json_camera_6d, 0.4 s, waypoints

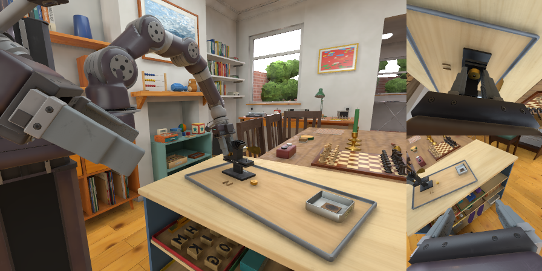R -91 11 227, 75 53 40, 36 19 -91, 94. L 115 71 854, 25 96 -13, 80 -13 59, 33. Base. Camera 326, -3 -98 -18
{"right": {"position": [-0.091, 0.011, 0.227], "rotation": [0.558, -0.828, 0.050, 0.361, 0.188, -0.914], "gripper": 0.094}, "left": {"position": [0.115, 0.071, 0.854], "rotation": [-0.550, 0.251, 0.796, 0.797, -0.126, 0.591], "gripper": 0.033}, "base": [0.000, 0.000, 0.000]}

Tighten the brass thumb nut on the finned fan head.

{"right": {"position": [-0.091, 0.011, 0.228], "rotation": [0.558, -0.829, 0.049, 0.361, 0.189, -0.913], "gripper": 0.094}, "left": {"position": [0.115, 0.071, 0.854], "rotation": [-0.691, 0.269, 0.671, 0.680, -0.075, 0.729], "gripper": 0.033}, "base": [0.000, 0.000, 0.000]}
